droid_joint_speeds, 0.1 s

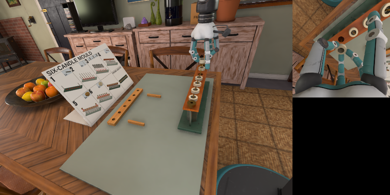R joints 19 19 126 0 34 -30, 452 -133 204, 0 0 -100, 98 19 0, 26, tips 0 -22 146, 94 -30 143, 12 17 146, -12 17 146, -100 -33 140. Torso joints 756. Base. Camera 275 525 455, 52 -64 -56, -82 -56 -12

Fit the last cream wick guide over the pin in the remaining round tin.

[-0.02, 0.27, -0.01, 0.00, -0.26, 0.02, 0.92, 0.000, 0.000, 0.000, 0.000, 0.000, 0.000, 0.000, 0.000, 0.000, 0.000, 0.000, 0.000, 0.000, 0.000, 0.000, 0.001, 0.000, 0.000, 0.00]
